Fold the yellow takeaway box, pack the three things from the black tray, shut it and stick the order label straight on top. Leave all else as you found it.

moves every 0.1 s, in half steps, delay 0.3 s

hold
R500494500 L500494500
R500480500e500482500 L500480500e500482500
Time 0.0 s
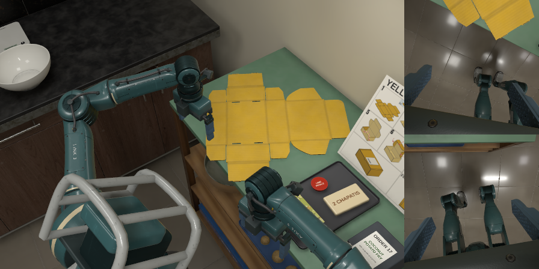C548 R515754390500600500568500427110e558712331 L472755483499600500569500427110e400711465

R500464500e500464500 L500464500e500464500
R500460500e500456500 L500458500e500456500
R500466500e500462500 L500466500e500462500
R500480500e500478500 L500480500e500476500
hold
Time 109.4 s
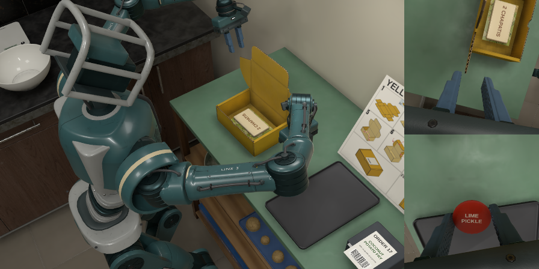C548 R545788482500600500583500556051e529716410 L505759576517595474418499443030e421710582

R442500593e486498592
R442502593e481506591
R443502595e475508592
R446502596e467510595
R449502599e460514594
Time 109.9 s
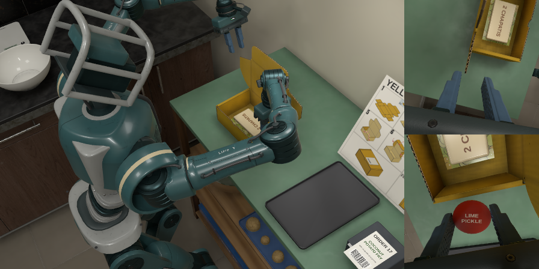C548 R529787506500600499583500556051e527715432 L505759576517595474418499443030e421710582

R452502591e457516587
R470502557e471510552
R491500519
hold
hold
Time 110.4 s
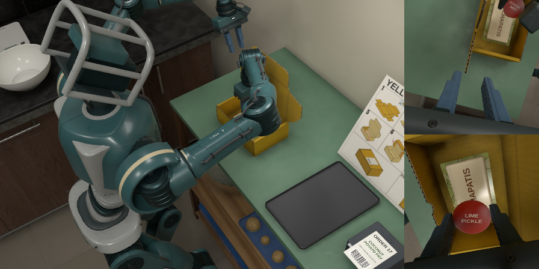C548 R515787531500600499583501556051e517718457 L505759576517595474418499443030e421710582

R500500500
hold
R500516500
R502544499
R500558500
R500552500
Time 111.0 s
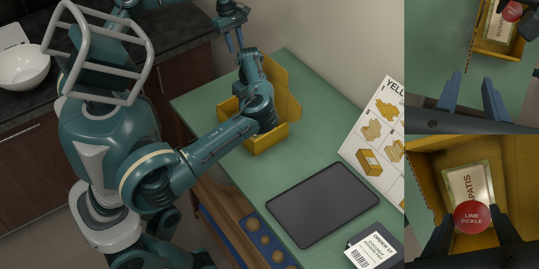C548 R515787532500600500583500556051e516718459 L505759576517595474418499443030e421710582

R500540500
R500528500
R500516500500500500507
hold
hold
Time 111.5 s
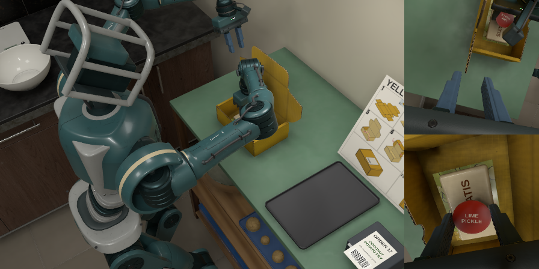C548 R515799532500600500583500556051e516726460 L505759576517595474418499443030e421710582

R500500500
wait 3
R500470500e499474498
R500440500500500500460
R499416503502500499460
R495406504502500499460 L502502499500500500496
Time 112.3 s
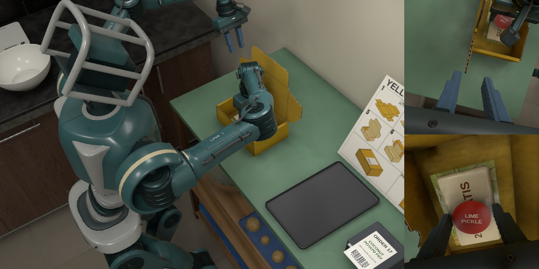C548 R515802532500600500583500556058e516727460 L505759576517595474418499443030e421710582

R493400510506500499460 L509518496
R489398516510500498464e493444490 L517534495499502503491
R488398518512500497500e490444491 L518542492
R489398520513500499500e489452494 L516540491
R494404531516498502500e489466496 L509536492
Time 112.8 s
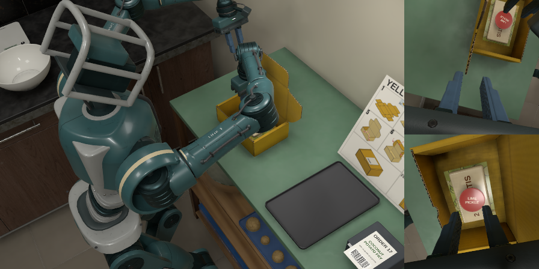C548 R514780533501600503583498556027e516715458 L506761575517595474418499443026e422711582

R500408546524498505500e490474502 L507532490500500500480
R507416560530496509500e489484509 L504522494
R513420569533496510500
R525434572528496509500
R538452566523498507500
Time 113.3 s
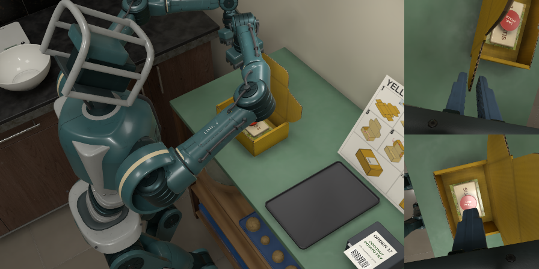C548 R512753541500598518583490555000e513704457 L509771573516595473417498444011e426715581

R546482554513498505500
R550506544
R540530531502500499500
R525548517
R511546504
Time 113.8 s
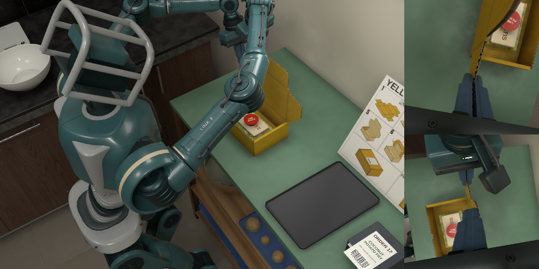C548 R520737558492592539582484555000e507705466 L509772573515595473417498444002e426715581

R490528493
R478512484e538490462
R474502481
R474500481
R475500483
